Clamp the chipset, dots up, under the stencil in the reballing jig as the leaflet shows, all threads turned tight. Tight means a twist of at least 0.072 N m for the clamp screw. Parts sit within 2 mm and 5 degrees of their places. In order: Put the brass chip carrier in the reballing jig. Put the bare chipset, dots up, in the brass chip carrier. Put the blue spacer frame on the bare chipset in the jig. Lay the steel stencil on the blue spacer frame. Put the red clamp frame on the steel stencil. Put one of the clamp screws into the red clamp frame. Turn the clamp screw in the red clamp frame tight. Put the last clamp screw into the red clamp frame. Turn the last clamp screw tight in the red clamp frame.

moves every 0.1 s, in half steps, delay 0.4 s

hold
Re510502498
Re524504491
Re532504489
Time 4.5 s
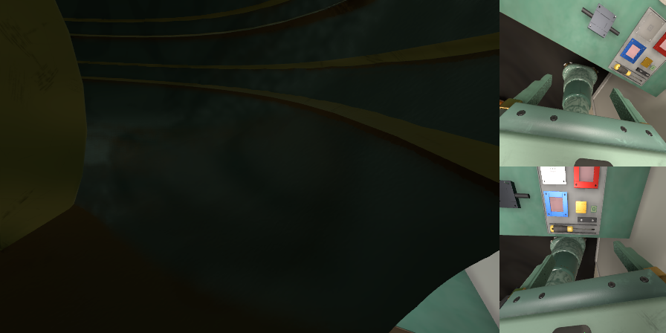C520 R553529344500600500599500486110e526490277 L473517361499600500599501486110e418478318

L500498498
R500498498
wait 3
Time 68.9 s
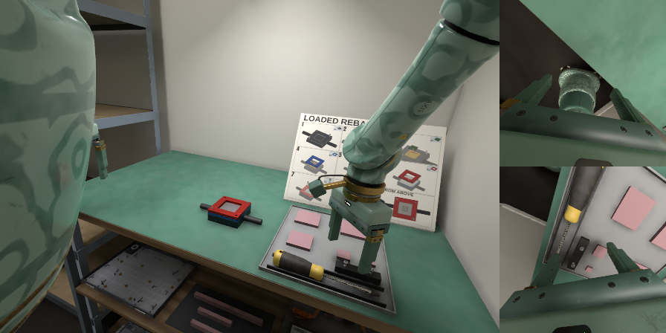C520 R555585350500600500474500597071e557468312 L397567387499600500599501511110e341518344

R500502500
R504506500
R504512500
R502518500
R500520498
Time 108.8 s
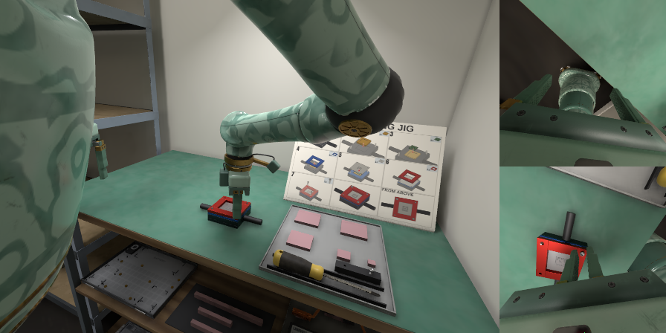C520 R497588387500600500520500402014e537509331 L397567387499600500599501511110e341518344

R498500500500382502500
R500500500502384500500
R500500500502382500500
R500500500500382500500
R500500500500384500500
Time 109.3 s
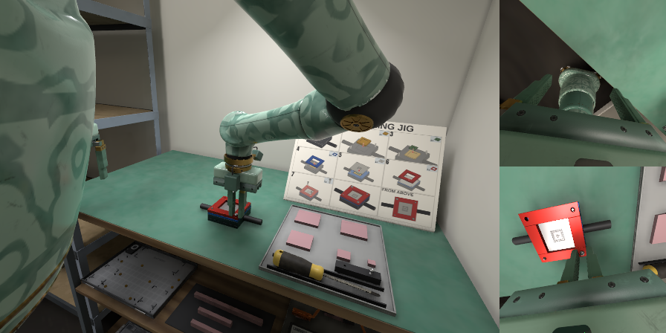C520 R497588387500600500597500475015e537507333 L397567387499600500599501511110e341518343

R500500500500382502500
R500500500500384502500
R500500500500382500500
R498500500502382500500
R498500500502382500500
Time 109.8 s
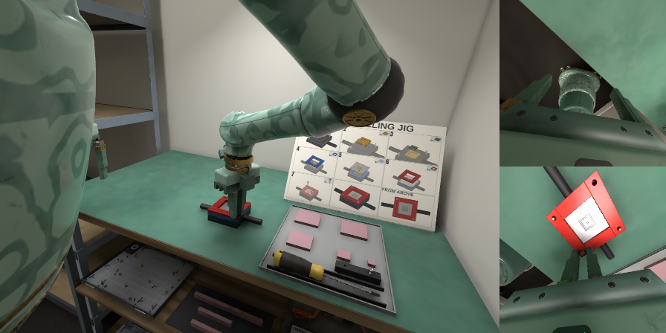C520 R497588387500600500565500576015e538506334 L397567387499600500599501511110e341518343

R500500498500384500500
R500500500500384502500
R498500500500384502500
R500500500500382500500
R500500498502382500500
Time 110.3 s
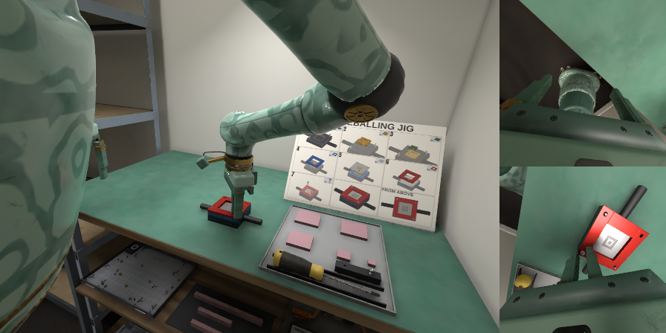C520 R497588387500600500460500592015e538505335 L397567387499600500599501511110e341518344

R500500500502384502500
R500500500500382502500
R500500500500382500500
R498500500500390500500
R498500500500432502500
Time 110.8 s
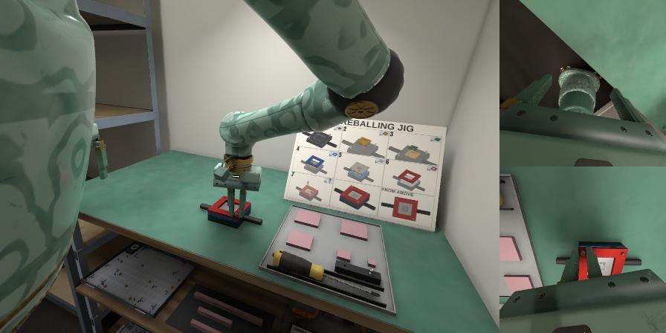C520 R497588387500600500400500505015e538504336 L397567387499600500599501511110e341518344

hold
R500500500500496500500
hold
R500500500500508500485
R500500500500550500500
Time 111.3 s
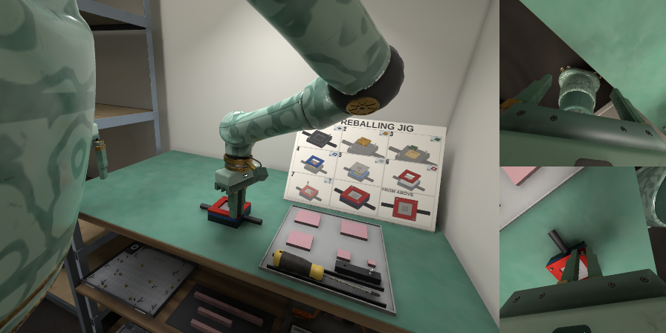C520 R497588387500600499438500421015e539503336 L397567387499600500599501511110e341518343

R500500498500594500500
R500500500500614500500
R500500500500618500500
R500500500500618498500
R500500500498618498500
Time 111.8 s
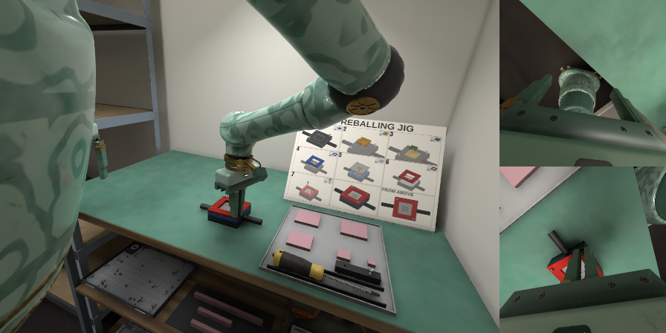C520 R497588387500600499428500431008e539503336 L397567387499600500599501511110e341518344

R500500500498616500500
R500500500500618500500
R502500500500618500500
R502500500498616500500
R502500500498618500500
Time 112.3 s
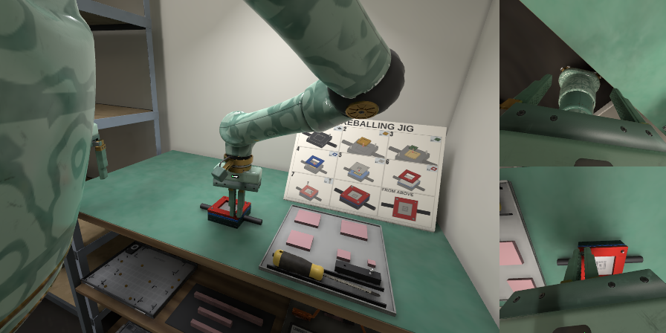C520 R497588387500600500403500522008e538504335 L397567387499600500599501511110e341518343

R502500498498618498500
R502500498498618498500
R502500498498616500500
R502500498500616500500
R502500498498616498500
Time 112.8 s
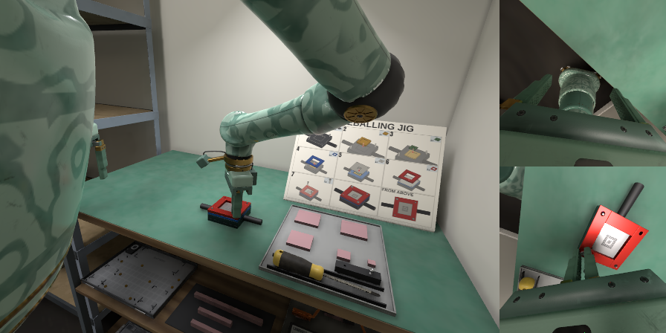C520 R497588387500600500476500597008e538505334 L397567387499600500599501511110e341518343

R502500498498616498500
R502500498500618500500
R500500500500620500500
R502500500500618500500
R502500500500618500500
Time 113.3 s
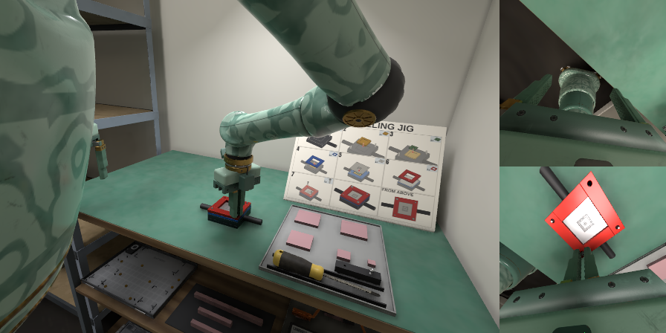C520 R497588387500600500584500555008e538506334 L397567387499600500599501511110e341518344

R502500500498616498500
R502500500498616498500
R502500500500618500500
R502500498500618500500
R500500498500610498500
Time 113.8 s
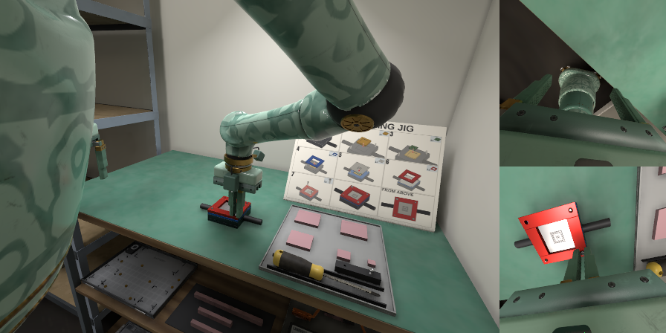C520 R497588387499600500586501449008e537508332 L397567387499600500599501511110e341518343

R500500498500568498500
R500500498500524500500
hold
hold
R498500500500452500510
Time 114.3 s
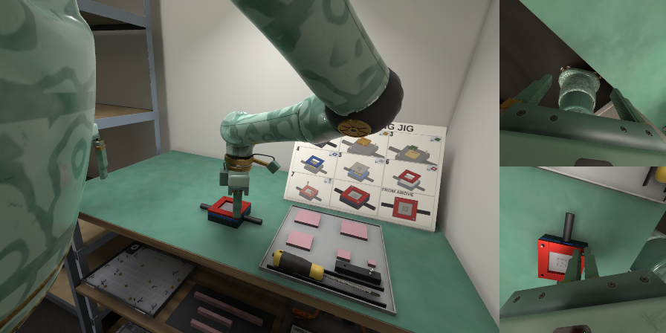C520 R497588387500600500495500400008e537509331 L397567387499600500599501511110e341518343

R498500500500404500507
R500500500500388502500
R500500500500386502500
R500500500500386500500
R498500498500386500500
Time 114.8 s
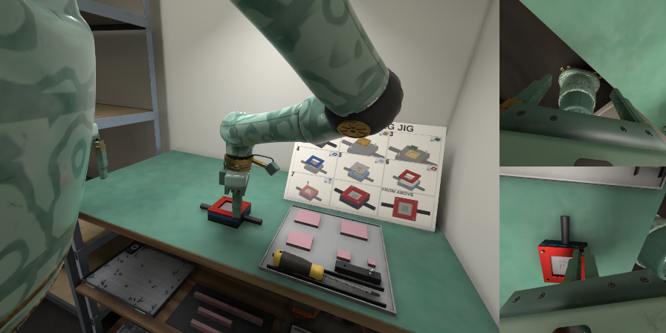C520 R497588387500600500499500400012e537509331 L397567387499600500599501511110e341518343

R498500498500386500500
R500500500500388502500
R500500500500386502500
R500500500502386500500
R500500500502386500500
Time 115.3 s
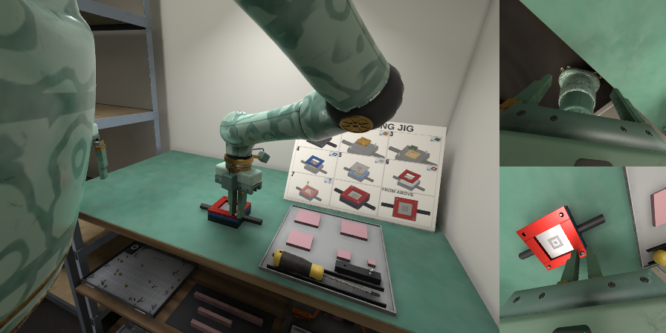C520 R497588387500600499587500452015e537508332 L397567387499600500599501511110e341518343

R500500500500388500500
R498500502500386500500
R500500500500386502500
R500500498500388502500
R500500500502388500500
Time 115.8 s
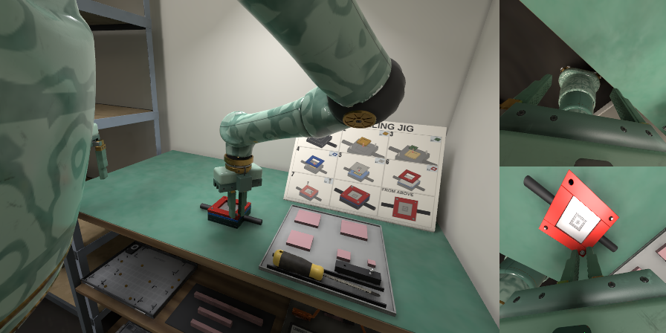C520 R497588387500600500584500554015e538506333 L397567387499600500599501511110e341518343

R498500500502386500500
R498500500500386500500
R498500500500386500500
R498500500500386502500
R500500498500386502500
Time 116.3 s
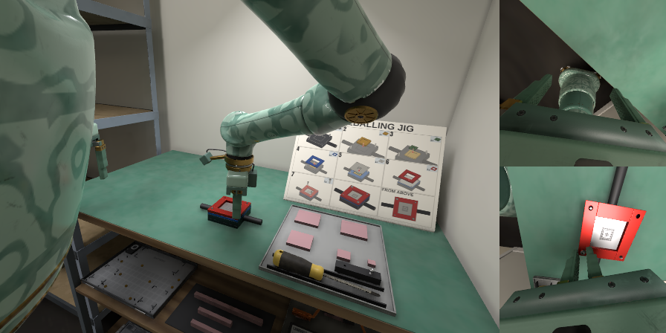C520 R497588387500600500492500600015e538505334 L397567387499600500599501511110e341518343

R500500498502396500500
R500500500502434500500
R500500500500476500500
hold
R500500500
